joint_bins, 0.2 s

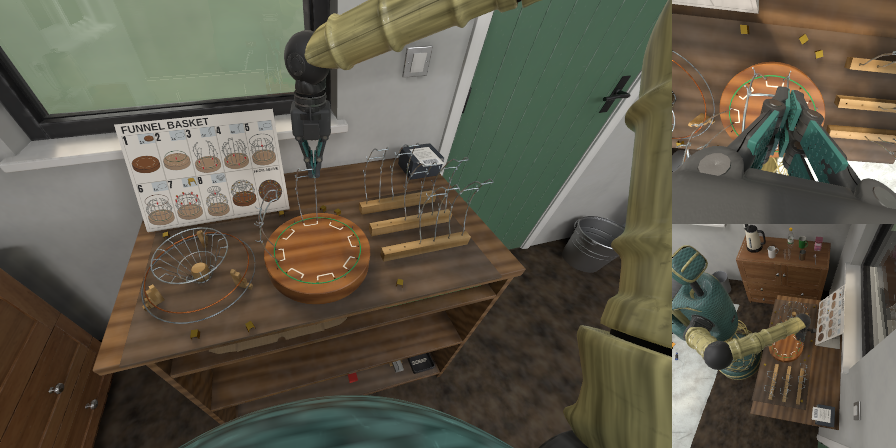R joints 136 23 46 102 -50 -65 60, 719 -54 1079, 1 1 -100, -11 -99 -1, 2. Torso joints 607. Base. Head -9 44. Camera 131 -14 1459, 71 -11 -70, -16 -99 0

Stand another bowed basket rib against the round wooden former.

128 128 128 128 128 128 128 37 128 128 128 128 128 128
